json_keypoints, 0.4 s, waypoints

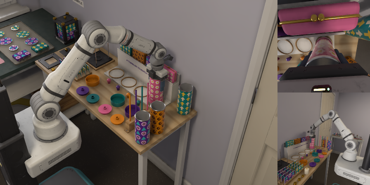R 637 -138 131, 1 0 -100, 0 -100 0, 72. Base. Camera -421 -1155 1359, 51 56 -66, 74 -67 0
{"arm": {"points": [636.0, -138.3, 250.5, 637.0, -92.2, 130.6, 637.1, -184.1, 130.5]}, "base": [0.0, 0.0, 0.000]}

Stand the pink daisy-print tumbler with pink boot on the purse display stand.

{"arm": {"points": [635.3, -139.3, 235.9, 636.3, -98.2, 115.9, 636.4, -180.3, 115.8]}}
